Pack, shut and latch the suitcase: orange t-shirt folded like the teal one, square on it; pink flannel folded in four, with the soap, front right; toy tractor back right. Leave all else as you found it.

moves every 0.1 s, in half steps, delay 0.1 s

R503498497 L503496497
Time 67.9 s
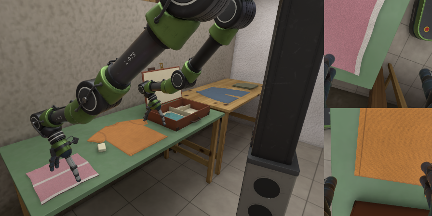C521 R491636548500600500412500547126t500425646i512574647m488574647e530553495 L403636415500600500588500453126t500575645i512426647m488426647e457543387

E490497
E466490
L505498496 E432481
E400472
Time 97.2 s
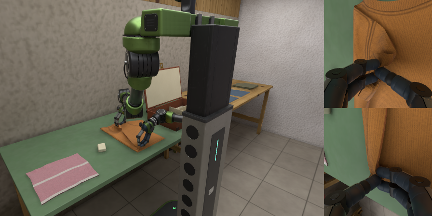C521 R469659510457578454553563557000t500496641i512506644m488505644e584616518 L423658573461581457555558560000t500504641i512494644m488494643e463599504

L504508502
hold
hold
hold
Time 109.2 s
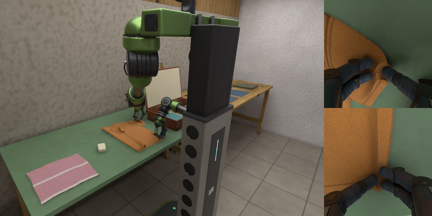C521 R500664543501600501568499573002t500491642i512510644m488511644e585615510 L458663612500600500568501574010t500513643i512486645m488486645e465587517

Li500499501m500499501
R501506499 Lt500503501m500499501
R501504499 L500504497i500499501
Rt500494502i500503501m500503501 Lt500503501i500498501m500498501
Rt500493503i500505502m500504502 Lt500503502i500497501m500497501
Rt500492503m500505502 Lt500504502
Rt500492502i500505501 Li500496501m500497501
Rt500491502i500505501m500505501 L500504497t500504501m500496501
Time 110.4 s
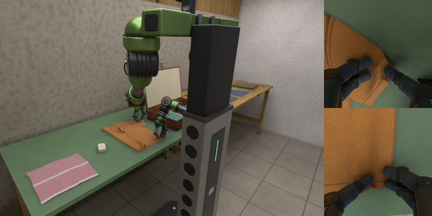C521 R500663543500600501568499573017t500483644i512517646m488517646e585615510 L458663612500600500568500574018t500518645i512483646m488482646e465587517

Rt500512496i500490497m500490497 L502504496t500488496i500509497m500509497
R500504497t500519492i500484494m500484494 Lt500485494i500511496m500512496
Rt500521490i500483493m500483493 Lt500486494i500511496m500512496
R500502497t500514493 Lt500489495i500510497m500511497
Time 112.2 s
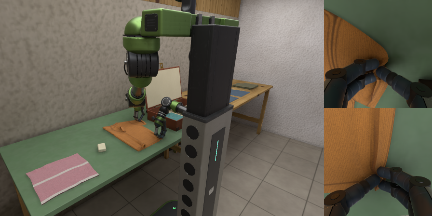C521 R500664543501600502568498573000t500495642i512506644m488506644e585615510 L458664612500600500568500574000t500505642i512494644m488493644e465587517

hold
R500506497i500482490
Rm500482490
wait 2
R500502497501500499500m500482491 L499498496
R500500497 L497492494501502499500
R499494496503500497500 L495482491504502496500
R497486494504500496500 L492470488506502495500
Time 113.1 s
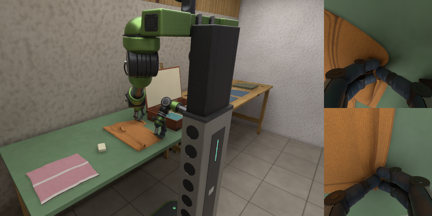C521 R500664543502600502568497573000t500495642i512506644m488506644e585615511 L457663611501600500568499573000t500505642i512494644m488494644e465589516

R496480493506500495500 L489460486507500493500
R496478493506500495500 L485454481507500493500
R496480490507500493500 L482454478509500492500
R493480490509500492500 L481454477509500492500
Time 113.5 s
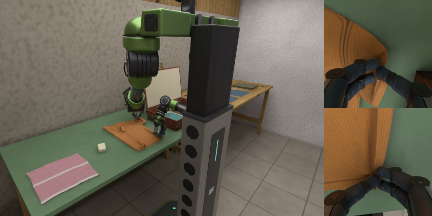C521 R500660543505600506568492573000t500495642i512506644m488506644e585615513 L455655609505600505568493573000t500505642i512494644m488494644e464594510

R492482488509500492500 L478456474510500490500
R491484487509500492500 L475458471510500490500
R491486487510500490500 L473462468510500490500
R489486486510500490500 L471464467509500492500
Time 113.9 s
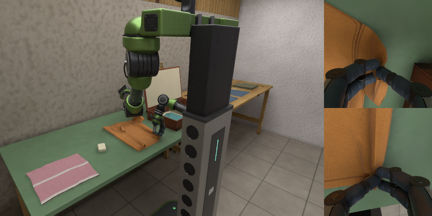C521 R498657541510599511567485572000t500495642i512506644m488506644e584616517 L451648605510599511567485572000t500505642i512494644m488494644e462599504

R489488486510500490500 L471468467509500492500
R489490486510500490500 L470470465510500490500
R489492486512500489500 L469474464510500488500
R488492484512500489500 L467476462510500488500
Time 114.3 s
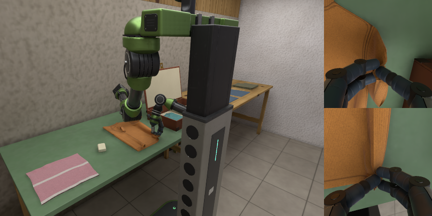C521 R496656539516597517566476571000t500495642i512506644m488506644e580618522 L446643599516597517566477571000t500505642i512494644m488494644e459603498

R486492483512500489500 L466478461512500489500
R486492483512500489500 L464482459513500488500
R486494483513500488500 L464486459513500488500
R486496483513500488500 L463492461513500488500
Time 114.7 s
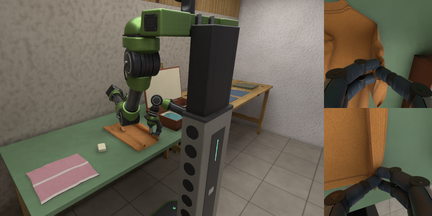C521 R494654536523594525564466569000t500495642i512506644m488506644e575619525 L440640593523594525564466569000t500505642i512494644m488494644e457606492

R484500483512500489500 L464498459512502489500
R486502483512500489500 L464504459512500489500
R485502481510500490500 L464510459512500489500
R485504481510500490500 L464516459512500489500
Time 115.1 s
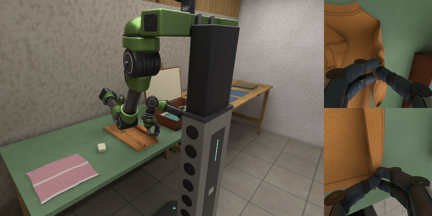C521 R492655534529590531561457566000t500495642i512506644m488506644e569620527 L434640586529590531562457566000t500505642i512494644m488494644e455608486

R485506481510500490500 L464520462512500489500
R486506483512500489500 L466522461512500489500
R486508483512500489500 L467526462512500489500
R486508483510500490500 L469526464512500489500
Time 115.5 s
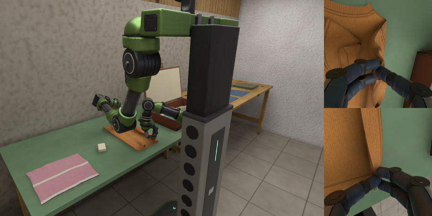C521 R489656531535586537558449563000t500495642i512506644m488506644e563621528 L428644580535586538559449563000t500505642i512494644m488494644e453610481

R488508484509500492500 L471528467512500489500
R489508486509500492500 L473530468510500490500
R489508486507500493500 L474534469509500492500
R491510487507500493500 L475536471507500493500
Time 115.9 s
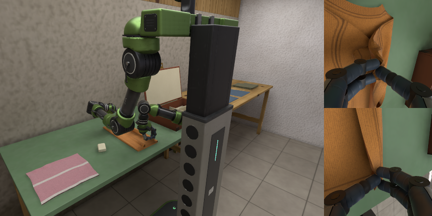C521 R487657529539582542555443560000t500495642i512506644m488506644e558621527 L423649574540581543555441559000t500505641i512494644m488494644e451610478

R492510488506500495500 L480536475507500493500
R493510490506500495500 L482532478506500495500
R496508493 L488524484504500496500
R497506494 L493516490503500497500
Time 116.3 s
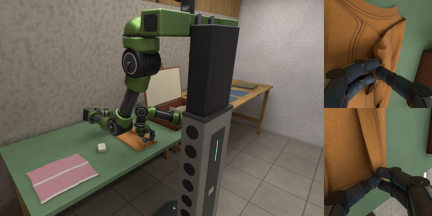C521 R485659527542579545553439558000t500495642i512506644m488506644e555621527 L419655570543577546553437557000t500505641i512494644m488494644e449610477

R500502497503500500500 L497508494
hold
L501500499
hold
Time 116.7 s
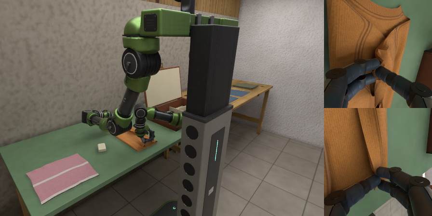C521 R485659527542578546553438557000t500495642i512506644m488506644e554621527 L419656570544577547552436556000t500505641i512494644m488494644e448610477

R501500499i500482491
hold
hold
L503498500
Rt500522486
hold
hold
hold
hold
hold
hold
hold
hold
hold
hold
L503498500
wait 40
Rt500520487i500483491m500483491 Lt500480488i500517492m500517492
Rt500515491i500487494m500487494 L501500499t500485492i500513494m500513494
Rt500512494i500490496m500490496 Lt500487494i500511496m500511496
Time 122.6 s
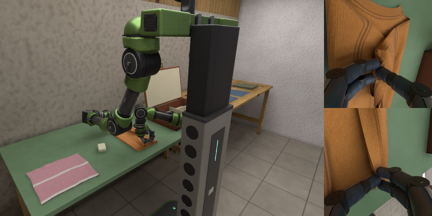C521 R485659527542578546553438557000t500495642i512506644m488506644e554621527 L419656570544577547552436556000t500505642i512494644m488494644e448610477

Rt500508496i500493497m500493497 Lt500491496i500507497m500507497
R500498500t500498500i500501500m500502500 Lt500502500i500499500m500499500
Rt500490503i500508502m500508502 L501500499t500510503i500492502m500492502
Rt500489503i500509502m500510502 Lt500512503i500491502m500491502
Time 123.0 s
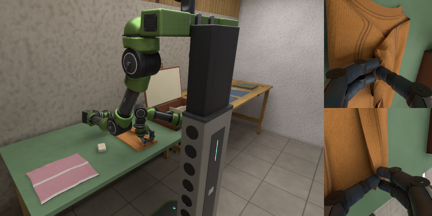C521 R485659527542578546553438557000t500492643i512508645m488508645e554621527 L419656570544577547552436556000t500507643i512492645m488491645e448610477

Rt500490503i500508502 Lt500511503i500492502m500492502
Ri500506501m500506501 Li500495501m500495501
Rt500496500 L500498497i500496500m500497500
R501498499t500497500i500504500m500504500 L499498496t500503500i500496500m500496500
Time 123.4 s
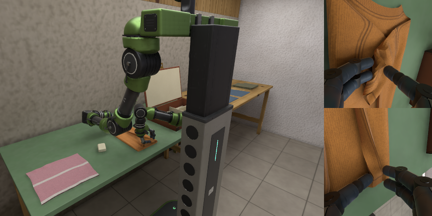C521 R485659527542578546553438557017t500482645i512517647m488517647e554621527 L419656570544577547552436556017t500518645i512484647m488484647e448610477

R496496493496500504500t500497500i500503500 L495496491499500501500t500504500i500496500m500496500
R489490486493500507500t500497500i500504500m500504500 L489492486496500504500
R482484478488500511500t500497500 L478486474493500507500t500504500i500496500m500496500
R478476474485500514500 L470480465491500508500
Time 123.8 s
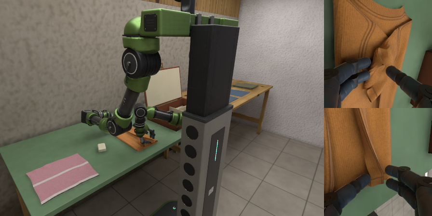C521 R483658525540581543555442560025t500479645i512520647m488520647e554621527 L417656568542579545553438558025t500522645i512480647m488480647e448610476

R479468484481500518500 L467474465487500512500
R484460498478500521500i500501500m500501500 L470468471483500516500
R485454514477500522500 L474462475478500521500
R484452524477500522500 L477460481477500522500
